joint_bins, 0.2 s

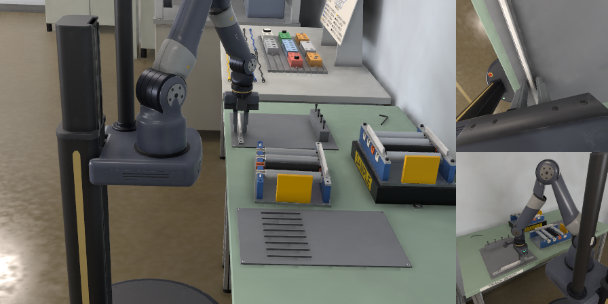R joints -46 35 111 0 34 -43, 300 253 19, 0 0 -100, 100 0 0, 20. Torso joints 523. Base. Camera 184 -1636 756, 4 92 -40, 100 -3 4

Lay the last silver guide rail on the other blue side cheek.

128 128 128 128 128 128 0 128 128 128 128
